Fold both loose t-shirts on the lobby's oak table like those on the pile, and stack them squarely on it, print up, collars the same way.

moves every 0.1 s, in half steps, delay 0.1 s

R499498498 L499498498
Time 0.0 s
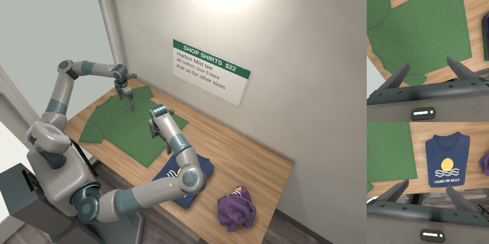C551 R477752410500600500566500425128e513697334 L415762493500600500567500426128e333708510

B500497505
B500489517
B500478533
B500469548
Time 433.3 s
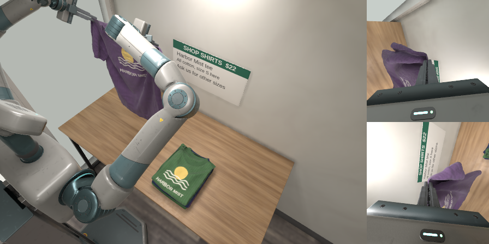C551 R472637468538564566464576447003e501617362 L389637526549564559536424553003e285631456

hold
hold
hold
hold
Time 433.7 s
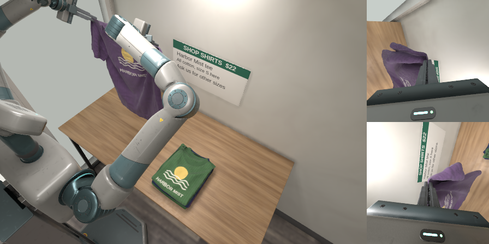C551 R472637468538564566464576447003e501617362 L389637526549564559536424553003e285631456

hold
hold
hold
hold
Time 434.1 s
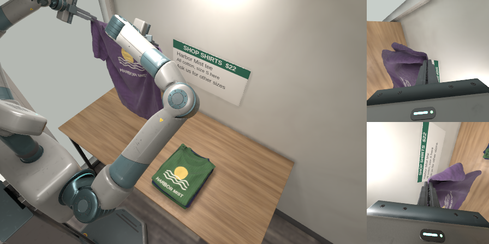C551 R472637468538564566464576447003e501617362 L389637526549564559536424553003e285631456

R508502503 L508498503
R516506515503502501500 L516502515503500501500
R532512535504502500500 L532508535e534492515
R548518553506502498500 L546516555504500499500e546492521
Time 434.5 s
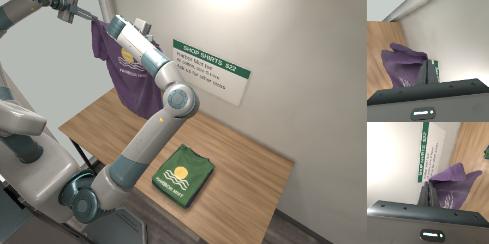C551 R473637470538564567463577447003e501618362 L390637528549564559537423553003e286631457

R564524572505500496500 L562522573506500498500e560496529
R573528586507500495500 L571528586507500495500e570502533
R578532594507500495500 L578530594509500495500e583506539
R580534598509500495500 L580532598509500495500e590512541
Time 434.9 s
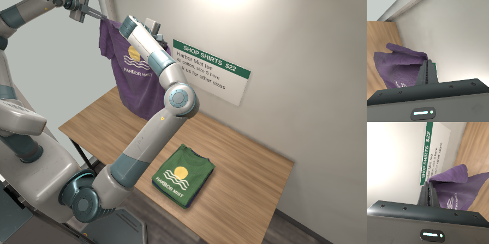C551 R483642482539562568464578449003e501623366 L400641540550562560536422551003e295630460

R579534596509500495500 L577534597509500495500e592516540
R575536596509500495500 L575534596509500495500e596520539
R571538593509500495500 L571536593509500495500e600524539
R571540593509500495500 L571538593509500495500e603530536
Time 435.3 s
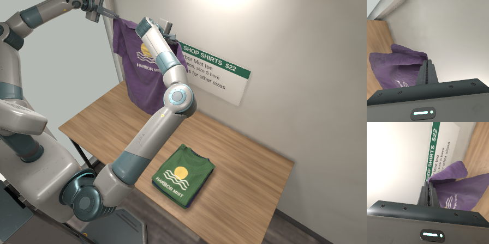C551 R495648498541559570466581452003e500630374 L412647557552559562534419548003e308631466

R572542595509500495500 L572542595509498496500
R573546598508502493500 L573546598509498496500
R572550595508502493500 L571550597509498496500
R568554590 L566554590509498496500
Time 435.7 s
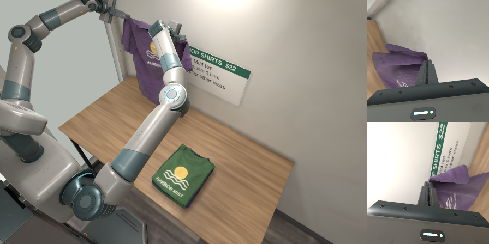C551 R507655515542555572468583455003e495638383 L424655573553556564532417545003e324636472

R558556574507502495500 L556556575
R545558556 L545558558506498498500
R531558537 L531558537
R521562522503500497500 L521560522504498499500
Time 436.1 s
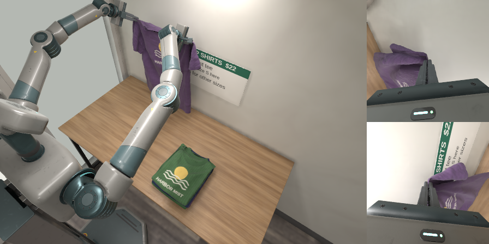C551 R516665528544553573469585457003e486647393 L433665586553553566531415543003e341644475

R512564510 L512564510
R505566502 L506566504
R496568489498500501500 L496568491500500500500
R486568473497500503500 L486566475496500501500
